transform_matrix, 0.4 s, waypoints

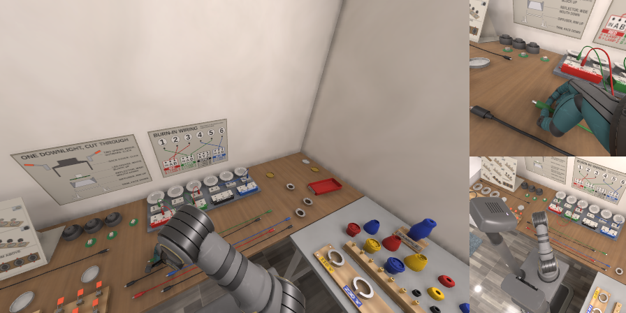R 432 308 11, 0 54 -84, 100 -1 0, 0, tips 15 29 90, 15 47 91, 5 37 56. Base. Camera 20 123 756, 75 -34 -57, -42 -91 0
matrix: 0.007 1.000 -0.001 0.432 0.840 -0.006 0.542 0.308 0.542 -0.004 -0.840 0.011; gripper: 0.000; thumb: 0.015 0.029 0.090; index: 0.015 0.047 0.091; middle: 0.005 0.037 0.056
base: 0.000 0.000 0.000

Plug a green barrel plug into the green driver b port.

matrix: 0.007 1.000 -0.001 0.432 0.840 -0.005 0.542 0.308 0.542 -0.005 -0.840 0.042; thumb: 0.016 0.035 0.087; index: 0.017 0.040 0.088; middle: 0.005 0.037 0.053
